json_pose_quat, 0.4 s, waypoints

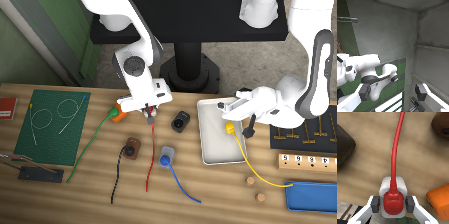R 610 -137 56, 7 2 -100, 27 -96 0, 43. L 683 156 274, 0 -87 50, 0 50 87, 76. Camera 1069 50 1083, -39 -10 -92, -4 100 -9
{"right": {"position": [0.610, -0.137, 0.056], "rotation": [0.004, -0.990, -0.137, -0.034], "gripper": 0.043}, "left": {"position": [0.683, 0.156, 0.274], "rotation": [0.866, 0.500, -0.001, -0.001], "gripper": 0.076}}

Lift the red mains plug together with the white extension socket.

{"right": {"position": [0.610, -0.137, 0.054], "rotation": [0.004, -0.990, -0.139, -0.035], "gripper": 0.003}}
